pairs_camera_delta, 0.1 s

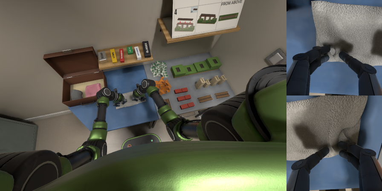R -34 35 987, 0 41 91, 97 -21 10, 20, tips 0 -20 145, 12 17 146, -12 18 146. L -186 68 973, 0 41 91, 97 -21 10, 20, tips 0 19 146, 12 -17 146, -12 -18 146. Base. Camera 939, 0 -41 -91

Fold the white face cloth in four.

R: position x=+3 y=-1 z=+1 grip=+11 thumb thumb_x=+0 thumb_y=-7 thumb_z=+1 index index_x=+0 index_y=+7 index_z=+1 middle middle_x=+0 middle_y=+5 middle_z=+1 | L: position x=-3 y=+1 z=+0 grip=+15 thumb thumb_x=+0 thumb_y=+11 thumb_z=+0 index index_x=+0 index_y=-9 index_z=+0 middle middle_x=+0 middle_y=-4 middle_z=+0 | base forward=+0 left=+0 turn_left=+0.0
